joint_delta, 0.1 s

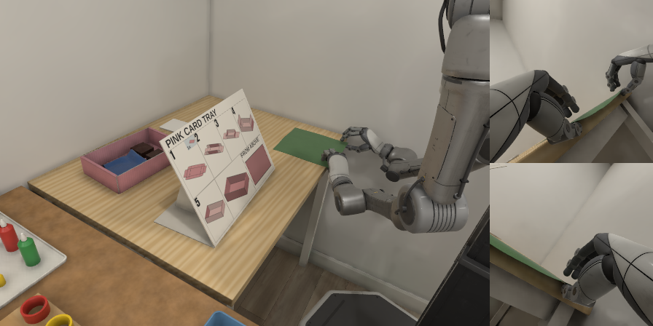R joints -16 1 3 67 -17 48 16, 460 -316 10, 86 8 -50, 50 4 87, 16, tips 16 35 133, 25 65 134, 7 69 135, -12 66 131. L joints -9 -2 -48 64 5 38 -12, 410 -119 10, 65 -56 -51, -39 33 -86, 18, tips 16 -32 134, 25 -66 135, 7 -67 135, -11 -66 131. Torso joints 940. Base. Camera -32 847 630, 56 -63 -54, -71 -70 7

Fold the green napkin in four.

R500500500500500500500498t500500501i500498501m500497501r500495500 L500500500500500500500493t500497500i500504500m500505500r500504500 B500500500
